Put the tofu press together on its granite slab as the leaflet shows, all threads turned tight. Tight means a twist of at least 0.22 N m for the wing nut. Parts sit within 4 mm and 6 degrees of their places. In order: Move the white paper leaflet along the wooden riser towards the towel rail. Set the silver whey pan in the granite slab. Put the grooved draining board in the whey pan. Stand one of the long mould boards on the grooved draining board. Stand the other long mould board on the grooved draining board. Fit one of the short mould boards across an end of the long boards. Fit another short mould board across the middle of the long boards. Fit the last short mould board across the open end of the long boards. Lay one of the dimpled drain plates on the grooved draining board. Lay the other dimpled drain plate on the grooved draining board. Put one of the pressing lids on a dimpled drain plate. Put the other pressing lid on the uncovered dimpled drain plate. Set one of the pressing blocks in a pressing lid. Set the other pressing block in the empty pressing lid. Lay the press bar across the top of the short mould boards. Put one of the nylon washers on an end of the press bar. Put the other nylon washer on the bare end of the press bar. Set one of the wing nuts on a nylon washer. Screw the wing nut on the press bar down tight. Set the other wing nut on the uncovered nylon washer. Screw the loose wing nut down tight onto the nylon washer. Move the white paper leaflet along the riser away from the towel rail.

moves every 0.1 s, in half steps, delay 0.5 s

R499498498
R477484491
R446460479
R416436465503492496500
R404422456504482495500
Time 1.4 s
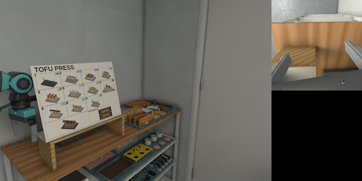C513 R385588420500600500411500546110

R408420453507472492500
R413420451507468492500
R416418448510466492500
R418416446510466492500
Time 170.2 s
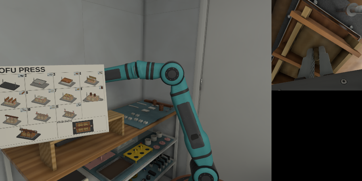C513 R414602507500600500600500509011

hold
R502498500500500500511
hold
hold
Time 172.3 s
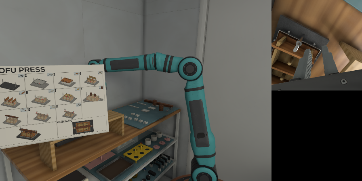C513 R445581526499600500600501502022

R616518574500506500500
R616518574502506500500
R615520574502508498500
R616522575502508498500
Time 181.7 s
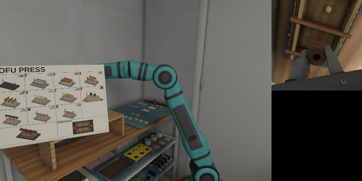C513 R401589492500600500598500482033

hold
R504502499
R504508499
R504512499
R504512499
R504512499
R504512499
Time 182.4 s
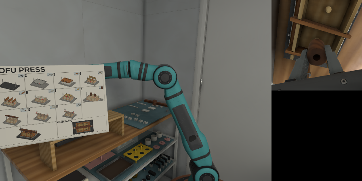C513 R401589492500600500598500483033

R502518500
R502524500
R502530500
R504530499
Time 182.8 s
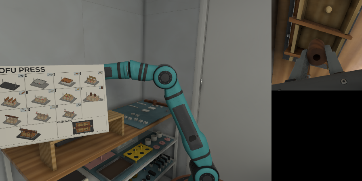C513 R401591492500600500598500482033

R504524499
R502516500
hold
R502502502
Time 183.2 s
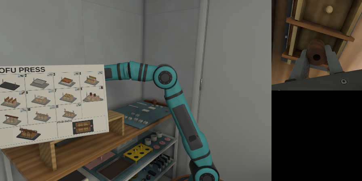C513 R401595492500600500598500482033

hold
hold
hold
R502496500500500500511
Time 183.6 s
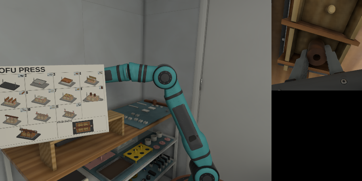C513 R401599492500600500598500482033

hold
hold
R504498499
R504492499
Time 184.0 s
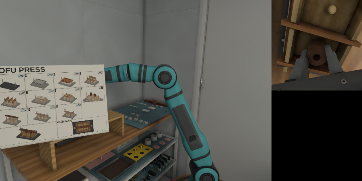C513 R401600492500600500598500483033

R504464499
R505428503
R518400521
R536396542500502502500
R563418570500510502500
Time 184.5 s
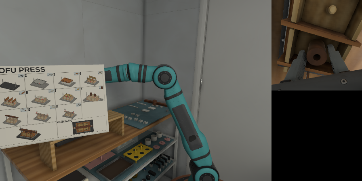C513 R401600492500600500598500482044

R583446591500520500500
R596474600500526500500
R601492604500528500500
R602502603500528500500
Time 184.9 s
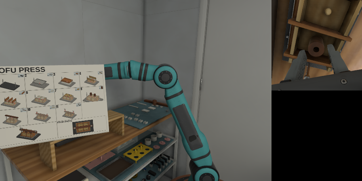C513 R404587494500600500598500482044

R605506601500528500500
R604510601502528499500
R605512600502530499500
R606514599502530499500
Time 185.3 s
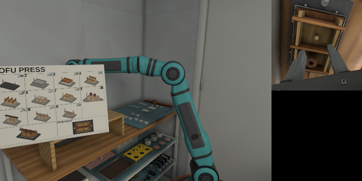C513 R418580510499600499595500470044

R606514599500530500500
R606514598500528500500
R607516598502528499507
R605518597502528499500
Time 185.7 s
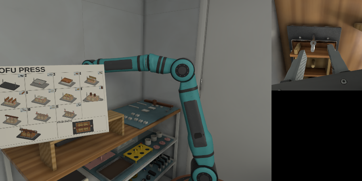C513 R435582528499600499589500455044

R606518598502528499500
R605518597502528499500
R606518598501528499500
R606518598501528499500
